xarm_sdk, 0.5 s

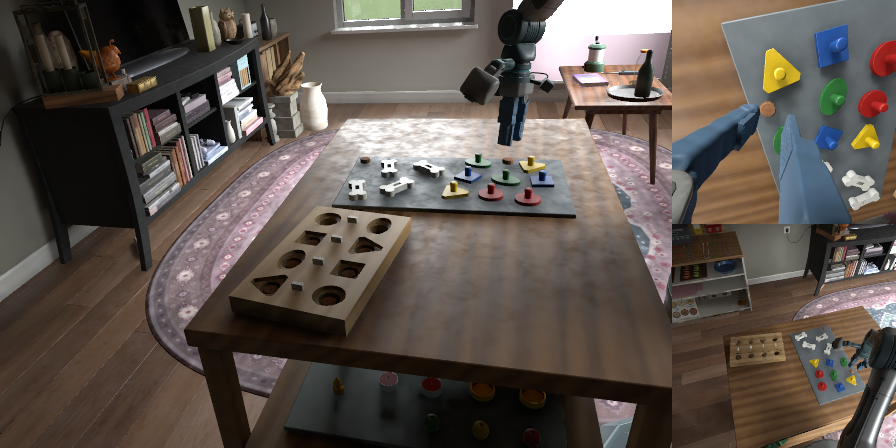R 475 -334 75, 6 13 -99, 44 89 14, 31. Base. Camera 483 920 529, 29 -83 -47, -96 -28 -8
arm.set_servo_cartesian([475.4, -333.5, 75.2, 171.7, -0.2, 153.7])
arm.set_gripper_position(297)
base.move(0.0, 0.0, 0.0)

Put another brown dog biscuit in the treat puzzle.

arm.set_servo_cartesian([473.6, -339.4, 66.1, 172.1, -0.1, 153.7])
base.move(0.1, 0.1, 0.0)
